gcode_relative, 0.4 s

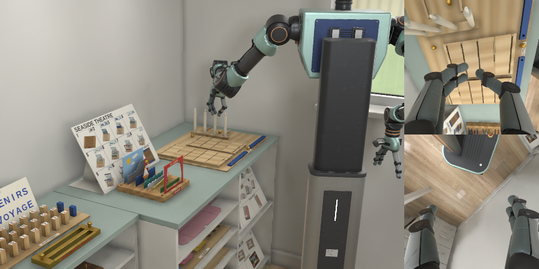R 95 -254 70, 0 0 -100, 94 34 0, 126, tips 0 -75 146, 12 74 147, -12 74 147. L 488 497 182, 6 6 -100, -55 -83 -9, 13, tips 0 16 145, 12 -14 146, -12 -15 147. Base. Camera -1917 379 882, 94 7 -32, 8 -100 0

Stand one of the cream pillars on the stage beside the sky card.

M100 (base) 0.2 0.8 -2.2
